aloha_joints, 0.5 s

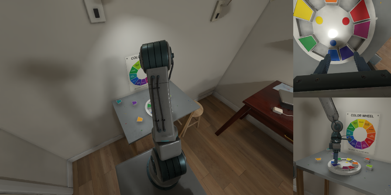R joints 8 33 -21 125 26 26 -1, 429 -174 66, 1 0 -100, -75 -66 0, 60. Torso joints 537. Base. Camera -3 118 749, 63 -28 -72, -40 -92 0
[0.135, 0.574, -0.363, 2.176, 0.459, 0.456, -0.009, 0.54, 0.537, 0.000, 0.000, 0.000]

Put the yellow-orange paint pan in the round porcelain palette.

[-0.165, 0.530, -0.314, 2.280, 0.429, 0.386, 0.146, 0.54, 0.537, 0.000, 0.000, 0.000]
